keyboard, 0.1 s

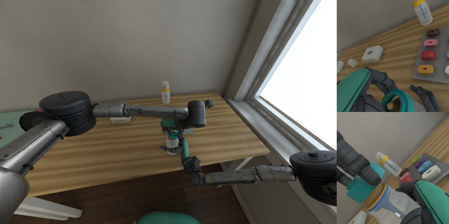R -7 498 332, -89 8 46, 46 -1 89, 80, tips 15 -1 124, 21 94 125, 4 94 126, -13 95 122, -27 92 108. L 21 415 320, 1 100 0, 66 0 -75, 51, tips 16 -11 125, 24 -78 125, 7 -78 125, -10 -43 56, -22 -42 51. Base. Head 4 38. Camera 574, 0 67 74, 100 1 0

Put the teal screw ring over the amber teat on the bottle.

L> a1 f2 s1 x15
